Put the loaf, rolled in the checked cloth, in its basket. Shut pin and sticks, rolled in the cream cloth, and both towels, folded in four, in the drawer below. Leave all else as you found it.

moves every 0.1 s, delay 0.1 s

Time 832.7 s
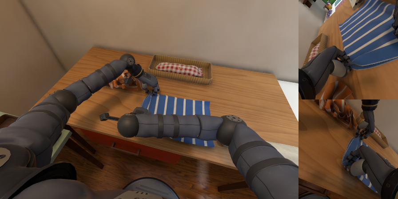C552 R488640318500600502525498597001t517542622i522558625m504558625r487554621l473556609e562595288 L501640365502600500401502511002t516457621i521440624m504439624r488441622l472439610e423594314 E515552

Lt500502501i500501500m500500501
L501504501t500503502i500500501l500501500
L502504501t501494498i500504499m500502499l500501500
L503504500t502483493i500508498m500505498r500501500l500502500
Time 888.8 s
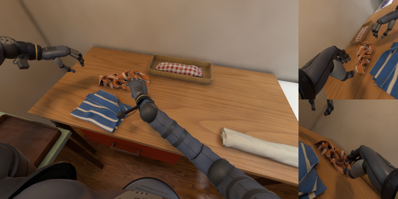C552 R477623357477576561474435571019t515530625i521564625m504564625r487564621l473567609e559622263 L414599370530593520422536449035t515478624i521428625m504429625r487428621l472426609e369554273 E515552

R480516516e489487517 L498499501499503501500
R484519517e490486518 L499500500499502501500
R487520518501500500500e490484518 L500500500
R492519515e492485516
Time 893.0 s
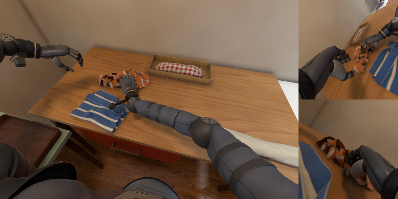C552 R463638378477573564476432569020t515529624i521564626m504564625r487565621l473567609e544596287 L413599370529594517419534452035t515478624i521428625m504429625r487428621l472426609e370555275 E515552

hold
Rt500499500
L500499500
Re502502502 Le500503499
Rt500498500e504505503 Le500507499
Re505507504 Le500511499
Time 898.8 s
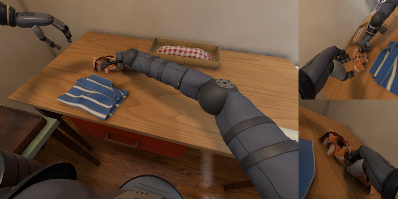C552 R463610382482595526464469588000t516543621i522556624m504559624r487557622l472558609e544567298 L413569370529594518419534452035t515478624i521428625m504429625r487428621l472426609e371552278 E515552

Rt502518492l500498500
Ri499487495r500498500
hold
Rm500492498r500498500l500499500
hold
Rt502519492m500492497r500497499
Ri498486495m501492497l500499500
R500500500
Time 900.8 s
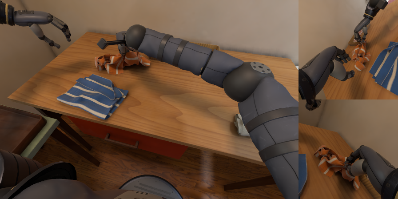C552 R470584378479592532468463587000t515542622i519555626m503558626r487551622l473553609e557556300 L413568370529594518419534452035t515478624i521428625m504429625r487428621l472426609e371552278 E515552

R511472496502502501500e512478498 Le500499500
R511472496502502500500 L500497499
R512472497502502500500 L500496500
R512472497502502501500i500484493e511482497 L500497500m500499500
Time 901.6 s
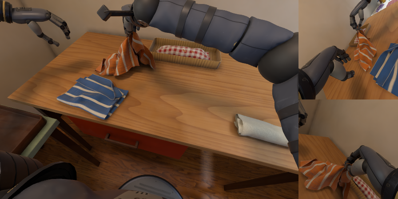C552 R480560375480590539474457586000t514542622i519555626m503558626r487550622l473552609e567539298 L413565370531593518419536453035t515478624i521428625m504428625r487428621l472426609e371551278 E515552

R515473497502502501500 L504498498501501498500
R515474497 L505497497501501498500m500499500
R516474498502502500500 L505497497501501498500
R516474497502502501500 L505497497501501498500t500501500
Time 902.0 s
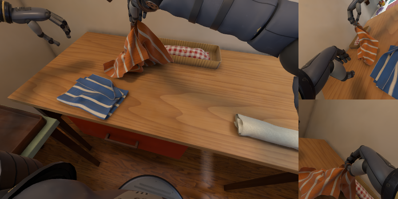C553 R486549374480589542477454586000t514542622i519555626m503558626r487550622l473552609e572532295 L415564369534592519420539455037t515479624i521427625m504427625r487427621l472425609e371552277 E515552

R516474497502502501500e511486493 L506497496501501498500
R516474498502502501500 L507497496501500498500i500499500r500499500l500499500
R517474497502502501500 L508497496501500498500
R517475497502502501500 L508497496501501498500m500499500
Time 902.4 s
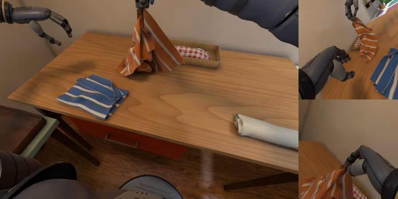C552 R493538373480587545480451585000t514542622i519555626m503558626r487550622l473552609e576527292 L418563368537591520421542456038t515480624i521427625m504427625r487426621l472424609e370552276 E515552

R518476497502502501500 L508497496501501498500
R517476497502502501500 L508498495501501498500t500501500
R518475496502502500500 L508498495501501498500
R518475496502502500500 L509497496i500499500r500499500l500499500
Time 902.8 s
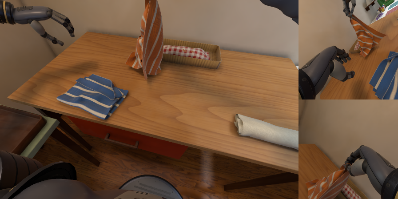C553 R500527372480585548483448584000t514542622i519555626m503558626r487550622l473552609e581523290 L421562366540589521421545458039t515480624i521426625m504426625r487426621l472424609e369552275 E515552

R518475496502502501500e510488491 L510497496501501498500
R518476495502502501500 L510497496502501498500t500501500m500499500
R518477495502502501500 L510498495
R517477494502502501500 L511497495501500498500
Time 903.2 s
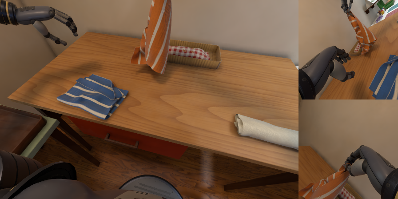C553 R508517370481583552486446583000t514542622i519555626m503558626r487550622l473552609e585519286 L425561365542588522422548459040t515481624i521426625m504425625r487425621l472423609e369552273 E515552

R518477495502503501500 L513497495
R518477495502503501500 L514497495501501498500i500499500r500499500l500499500
R519477495502502501500 L515497494501501498500
R520477494502502501500 L517497494501501498500t500501500
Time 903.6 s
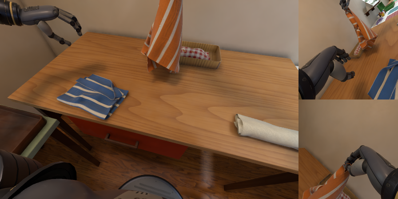C552 R515508369481582555490443582000t514542622i519555626m503558626r487550622l473552609e589516283 L431560363545587523423550461041t515481624i521425625m504425625r487424621l472423609e369552272 E515552

R520477494501502501500e509491489 L518497494
R520478494501502501500 L519497493501501498500m500499500
R520478494502502501500 L520497493
R520479493502502501500 L521497493501500498500i500499500r500499500l500499500
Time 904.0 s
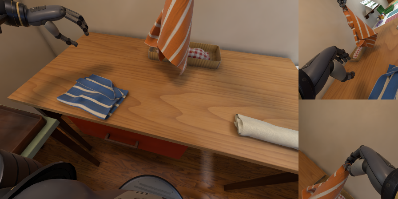C552 R524498366482580557493441581000t514542622i519555626m503558626r487550622l473552609e593513279 L439558360547585523424553462042t515482624i521425625m504424625r487424621l472422609e368552272 E515552

R520478493502502501500 L523497493501500498500
R521478493502503502500 L523497492501501498500t500501500
R521479493 L523498492501501498500
R521479493502502501500m502490495 L524498492m500499500
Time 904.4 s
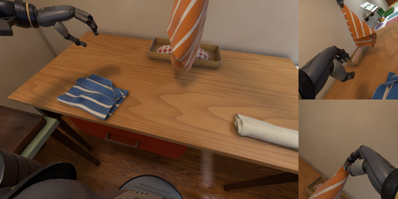C552 R533489363482578560497439579000t514542622i519555626m503558626r487550622l473552609e596511275 L448557357549584524425555463043t515482624i521424625m504424625r487423621l472422609e369552272 E515552

R520480493502502501500 L524497492501501498500
R518482494502502501500 L522497493
R515486495e504494492 L517498494
R510490496501501500500 L512499496500500499500
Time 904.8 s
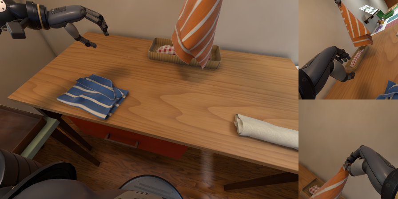C552 R541481361482576562500437578000t514542622i519555626m503559626r487550622l473552609e599509272 L458556354551582525426557464044t515483624i521424625m504423625r487423621l472422609e369552274 E515552

R505495498 L506499498
hold
R500500500
hold
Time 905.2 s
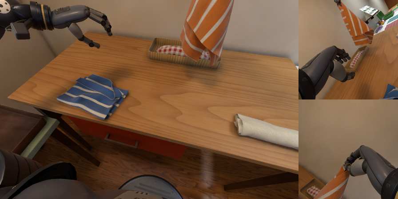C552 R543479360483576563501436577000t514542622i519555626m503559626r487550622l473552609e600508270 L460556353552582525426557464044t515483624i521424625m504423625r487423621l472422609e370552275 E515552

hold
hold
hold
hold
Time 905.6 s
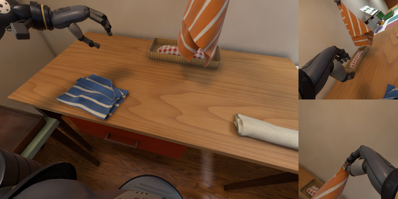C552 R543479360483576563501436577000t514542622i519555626m504559626r487550622l473552609e600508270 L460556353552582525426557464044t515483624i521424625m504423625r487423621l472422609e370552275 E515552

hold
hold
hold
hold
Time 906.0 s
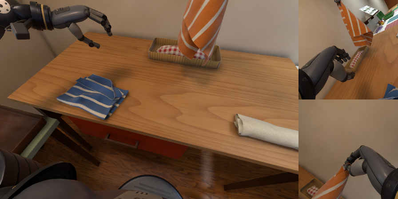C552 R543479360483576563501436577000t514542622i519555626m504559626r487550622l473552609e600508270 L460556353552582525426557464044t515483624i521424625m504423625r487423621l472422609e370552275 E515552

hold
hold
hold
hold
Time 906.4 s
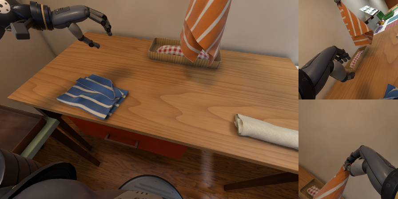C552 R543479360483576563501437577000t514542622i519555626m504559626r487550622l473552609e600508270 L460556353552582525426557464044t515483624i521424625m504423625r487423621l472422609e370552275 E515552

hold
hold
hold
hold
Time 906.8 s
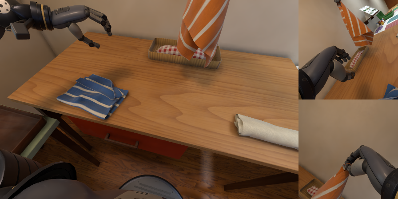C552 R543479360483576563501437577000t514542622i519555626m504559626r487550622l473552609e600508270 L460556353552582525426557464044t515483624i521424625m504423625r487423621l472422609e370552275 E515552

hold
hold
hold
hold
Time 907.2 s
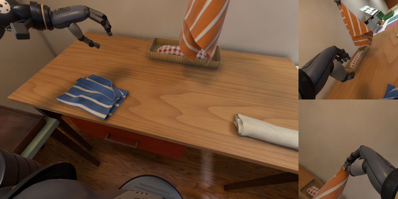C552 R543479360483576563501437577000t514542622i519555626m504559626r487550622l473552609e600508270 L460556353552582525426557464044t515483624i521424625m504423625r487423621l472422609e370552275 E515552

hold
hold
hold
hold
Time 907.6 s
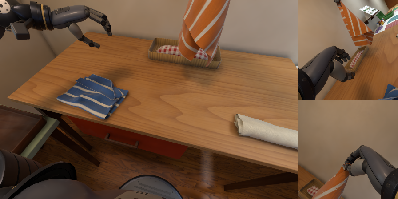C552 R543479360483576563501437577000t514542622i519555626m504559626r487550622l473552609e600508270 L460556353552582525426557464044t515483624i521424625m504423625r487423621l472422609e370552275 E515552

hold
hold
hold
hold
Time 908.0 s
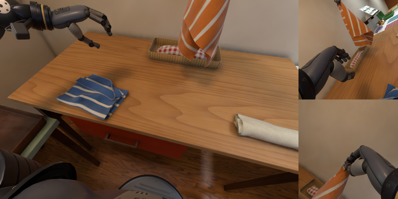C552 R543479360483576563501437577000t514542622i519555626m504559626r487550622l473552609e600508270 L460556353552582525426557464044t515483624i521424625m504423625r487423621l472422609e370552275 E515552

hold
hold
hold
hold
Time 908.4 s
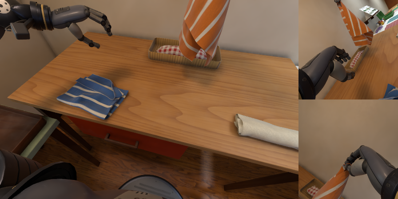C552 R543479360483576563501437577000t514542622i519555626m504559626r487550622l473552609e600508270 L460556353552582525426557464044t515483624i521424625m504423625r487423621l472422609e370552275 E515552

hold
hold
hold
hold
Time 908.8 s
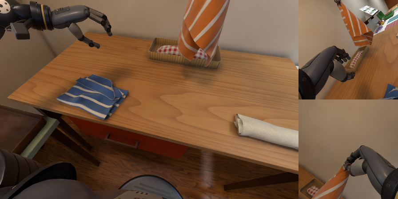C552 R543479360483576563501437577000t514542622i519555626m504559626r487550622l473552609e600508270 L460556353552582525426557464044t515483624i521424625m504423625r487423621l472422609e370552275 E515552

hold
hold
hold
hold
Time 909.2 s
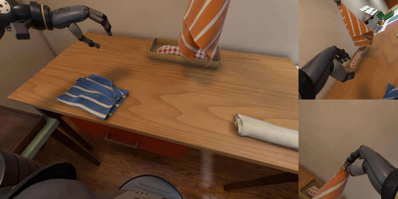C552 R543479360483576563501437577000t514542622i519555626m504559626r487550622l473552609e600508270 L460556353552582525426557464044t515483624i521424625m504423625r487423621l472422609e370552275 E515552

hold
hold
hold
hold
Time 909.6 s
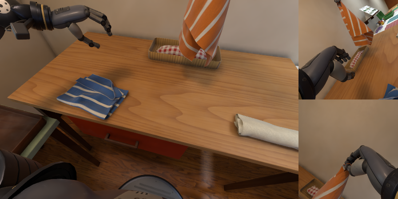C552 R543479360483576563501437577000t514542622i519555626m504559626r487550622l473552609e600508270 L460556353552582525426557464044t515483624i521424625m504423625r487423621l472422609e370552275 E515552

hold
hold
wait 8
R501499499500502501500
R502499499501504503500
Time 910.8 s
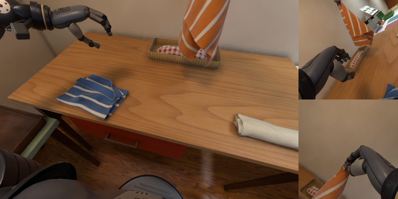C552 R543479360483576563501437577000t514542622i519555626m504559626r487550622l473552609e600508270 L460556353552582525426557464044t515483624i521424625m504423625r487423621l472422609e370552275 E515552

R502498498502506504500
R503498497503508505500
R504497496503509506500
R505497496503509507500
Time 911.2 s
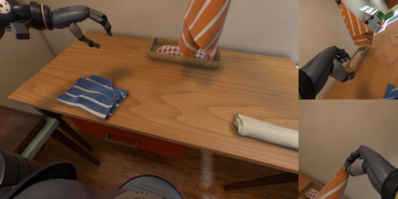C552 R544478359484573567513435575000t514542622i519555626m504559626r487550622l473552609e600507269 L460556353552582525426557464044t515483624i521424625m504423625r487423621l472422609e370552275 E515552

R505497496503510507500
R504498496503510506500
R503498496502510506500
R504498496502510506500
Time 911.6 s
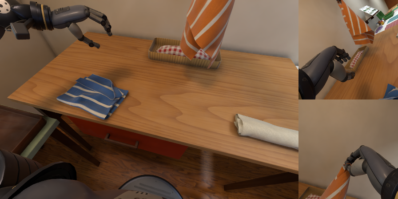C552 R546477358487569572529434569000t514542622i519555626m504558626r487550622l473552609e600506268 L460556353552582525426557464044t515483624i521424625m504423625r487423621l472422609e370552275 E515552

R504497497503510506500
R504497497503510507500
R504497497503510507500
R504498497503510506500e495493498
